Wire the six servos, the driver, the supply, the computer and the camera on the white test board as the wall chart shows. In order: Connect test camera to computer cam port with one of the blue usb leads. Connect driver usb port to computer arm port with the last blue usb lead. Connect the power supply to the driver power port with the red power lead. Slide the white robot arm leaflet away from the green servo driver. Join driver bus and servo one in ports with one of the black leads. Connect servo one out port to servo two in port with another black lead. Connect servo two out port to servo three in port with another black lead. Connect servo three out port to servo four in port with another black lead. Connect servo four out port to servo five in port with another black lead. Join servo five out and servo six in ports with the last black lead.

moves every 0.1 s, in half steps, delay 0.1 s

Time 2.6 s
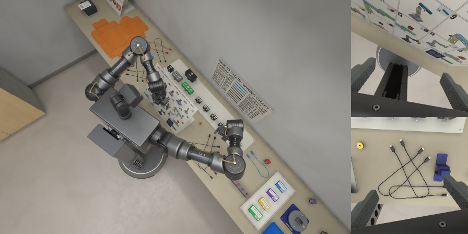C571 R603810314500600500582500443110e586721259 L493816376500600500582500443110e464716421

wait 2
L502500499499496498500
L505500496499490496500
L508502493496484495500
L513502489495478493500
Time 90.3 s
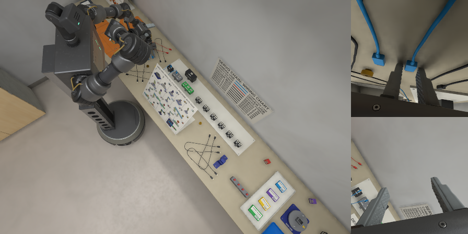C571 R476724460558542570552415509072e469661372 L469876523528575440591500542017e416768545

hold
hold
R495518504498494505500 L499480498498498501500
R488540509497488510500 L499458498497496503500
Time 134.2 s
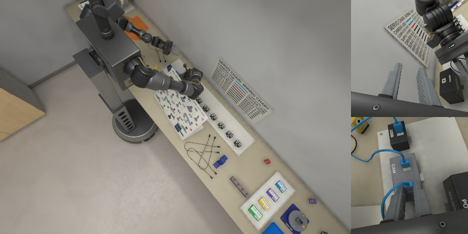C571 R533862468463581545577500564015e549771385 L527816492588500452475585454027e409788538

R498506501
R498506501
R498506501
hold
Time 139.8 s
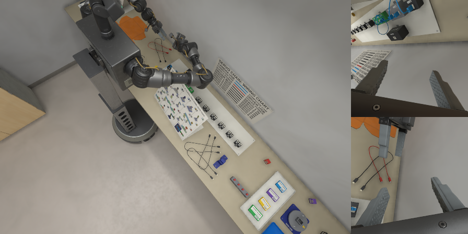C571 R517784505480556580539429559072e559746393 L497810526565567464512537592072e398736569

R477430525519496487500 L477492530538514495500
R477432525519496487500 L479492529537512495500
R480440520517498488500 L480494526531510497500e487474505
R485454516514498491500 L486496520525508497500
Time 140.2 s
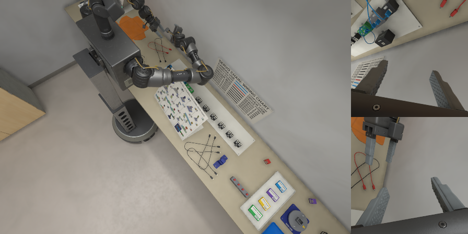C571 R512770510483547587531419550072e559743397 L492808533564573477522511597072e394731570

R493472509 L491498512514506497500
hold
hold
hold
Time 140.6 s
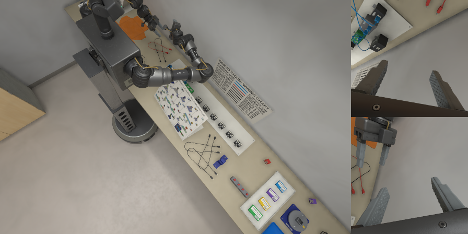C571 R510764513484542589527415545072e559741399 L490808536565574482526500596072e393728570

hold
hold
R500506500e502504499 L500506500e502506499
R500518500e502514499 L500518500e502516499
R500532500e500530500 L500530500e502530499
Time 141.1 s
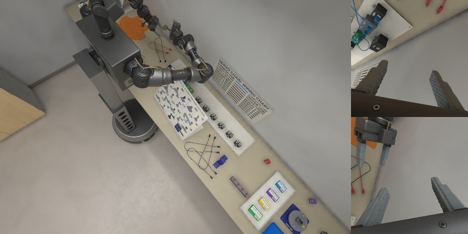C571 R510765512484543589527415545072e559742399 L490808535565574482526500596072e393729570

R500542500e499542498 L500542500e502542499
R500554500e499552496 L500554500e502550499
R500550500e499550498 L500550500e502548499
R500544500e500544500 L500544500e500544500
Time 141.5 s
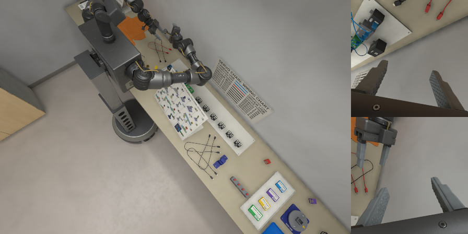C571 R510774513484543589527415546072e559750399 L490818536565574482526500596072e393737570

R499540498e500542500 L499540498e500544500
R499542498e500542500 L499542498e500544500
R499544498e500544500 L500544500e500544500
R500544500e500544500 L500544500e502544499
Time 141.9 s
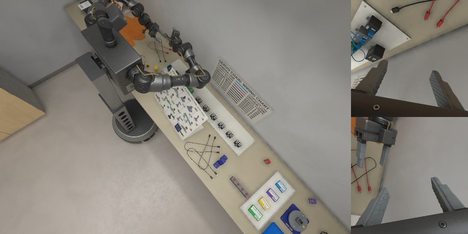C571 R510783512484543589527415545072e559759399 L490827535565574482526500596072e393746570

R500540500e500542500 L500540500e500542500
R500540500e500542500 L500540500e500542500
R500540500e500542500 L500542500e500542500
R500540500e500540500 L500540500e502542499
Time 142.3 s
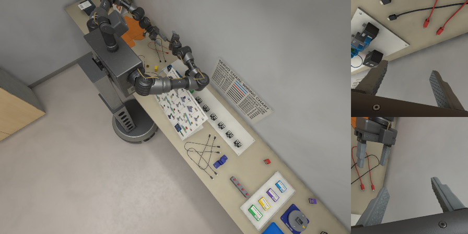C571 R510792512484543589527415545072e559768399 L490835536565574482526500596072e393754570

R500538500e500538500 L499538498e500540500
R500538500e500538500 L500538500e500538500
R500538500e500538500 L500538500e500538500
R499538498e500538500 L500538500e500538500
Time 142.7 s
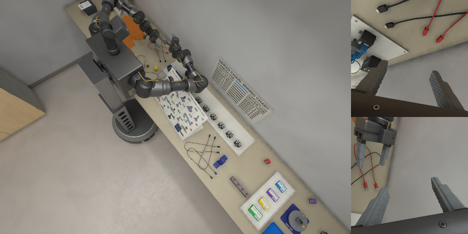C571 R510800513484542589527415545072e559776399 L490843535565574482526500596072e393763570

R499532498e503532501 L499532498e500534500
R500520500e503522503 L500518500e498524501
hold
hold
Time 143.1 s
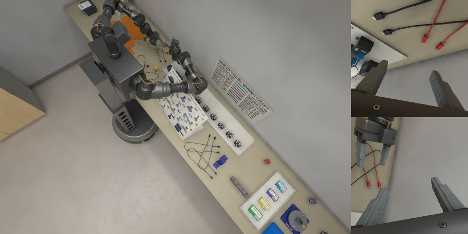C571 R510805512484542589527415545072e559782399 L490849535565574482526500596072e393769570

L499500498
hold
hold
L510518509
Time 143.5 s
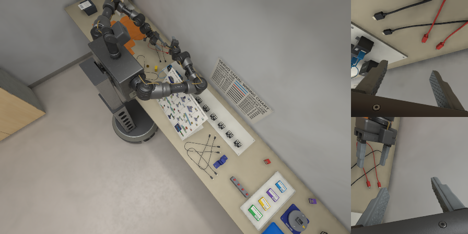C571 R510805512484542589527415545072e559782399 L490849535565574482526500596072e393770570

L521536518
L528548524
L530548523
L525540521
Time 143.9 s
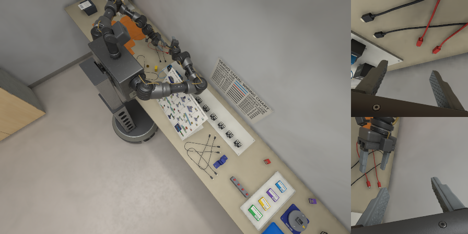C571 R510805512484543589527415545072e559782399 L494856539565574482526500596072e397773569

L517528513
L507512508
L501506502
hold
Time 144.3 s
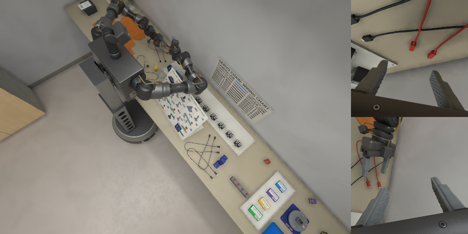C571 R510805512484543589527415545072e559782399 L497861542565574482526500596072e400777568

L500500500
hold
L506504498500500500460
L516514496500500500460
L525524493501500502460
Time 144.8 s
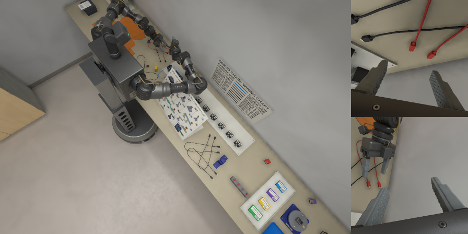C571 R510805512484543589527415545072e559782399 L498861541565574482526500596072e400777568

L530528494501502502460
L529532492
L523536494
L518534496
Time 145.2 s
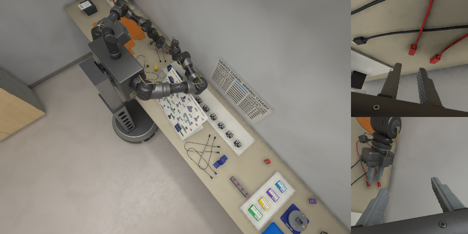C571 R510805512484543589527415545072e559782399 L504868540564575482527500596028e407781566

L514532497
L508530497502500499500
L506526498
L502520499
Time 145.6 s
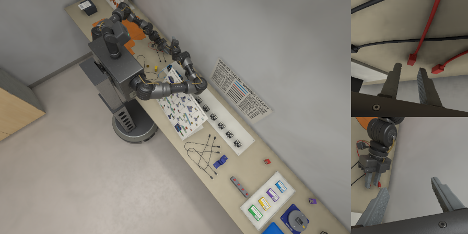C571 R510805512484543589527415545072e559782399 L506874539564575482528500596028e411786564

L500512500
L500508500
L500504500
hold
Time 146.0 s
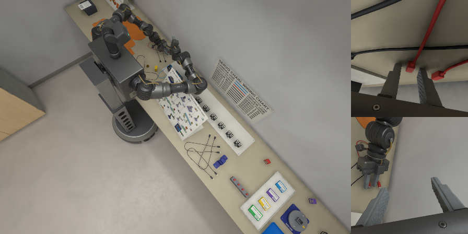C571 R510805512484543589527415545072e559782399 L507876539564575482527500596028e412788563

L500500500500500500472
hold
hold
hold
hold
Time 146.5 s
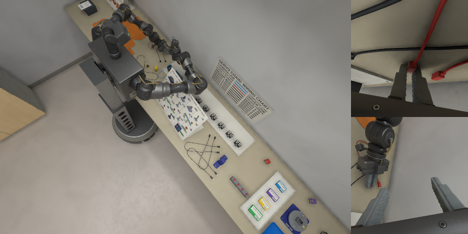C571 R510805512484542589527415545072e559782399 L506876539564575482528500596010e412788563

hold
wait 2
R497488503 L500476500497498499500
R493474509 L500448500493494498500e490466512
R488456515501500502500 L500418500485486499500
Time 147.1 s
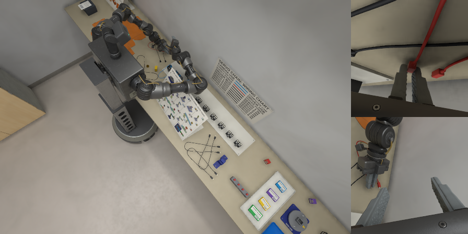C571 R510804513484542589527415545072e559782400 L507874539565574482526501596010e411787563

R486450520499500503500 L499408498478480499500
R484446521499500503500 L500410500473474497500
R483444523499500503500 L500418500471472498500
R485446523499500503500 L498428501471472498500
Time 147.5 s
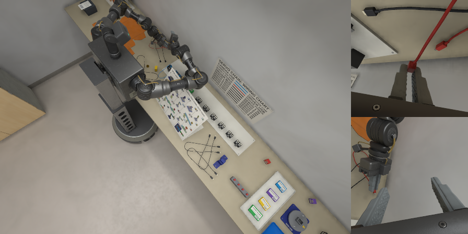C571 R507794517483542589528416546072e559774406 L506856539568570481511515598010e406779567

R485444524499500503500 L501430502471474498500
R485446523499500503500 L499434503471474498500
R481448524499498503500 L497436503470472498500
R480450528499500503500e485452535 L494440506469472496500
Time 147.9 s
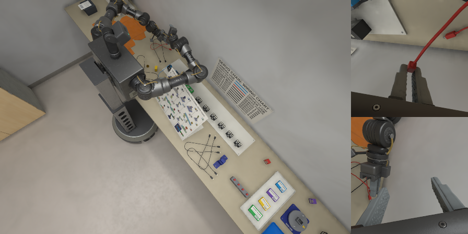C571 R504783522482543589530417546072e557765412 L506842540573565481493535593010e399775569

R479452531499500503500e483450536 L493444509471474496500
R477458536 L492450513471474498500e470486505
R474470539498500501500 L490452514471474498500e472482504
R473492542 L491456516471474498500
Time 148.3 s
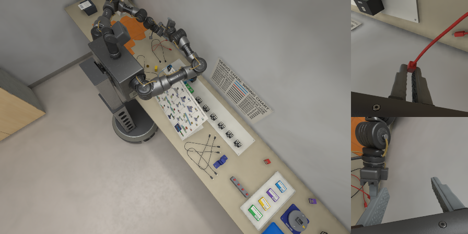C571 R499774528481543588531417547072e554756420 L505831542578560482477554581010e393773570

R473516544 L488462515469472496500
R478534538 L487464517469472496500
R482546532501500497460 L487468517471474496500
R488552526501500497460 L487474517471476498500
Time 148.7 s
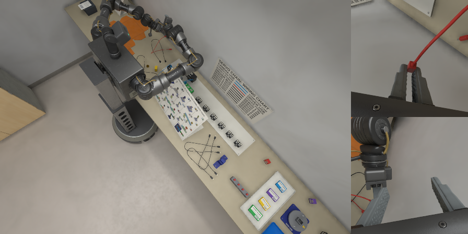C571 R494778537481544588531418548072e549756428 L502823546583555486465570562010e386771570

R489554521501500497460 L486480520471474496500
R490556519502502499472 L484484521469474496500
R489558517 L485488523471474496500
R491558516501500497500 L485492523471474496500
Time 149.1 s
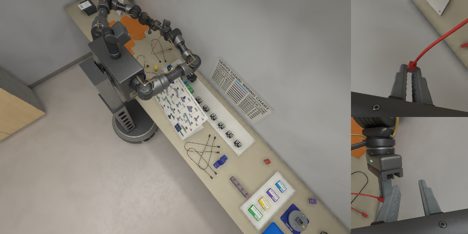C571 R492789541482544588530417547026e546765432 L499819549586550490457582539010e380771570

R493558517 L483500523470474494500
R493556515501500497500e491538505 L483504523470474494500
R492558513e488538507 L481508524470474494500
R494558513501500497500e489538504 L481512524468476495500
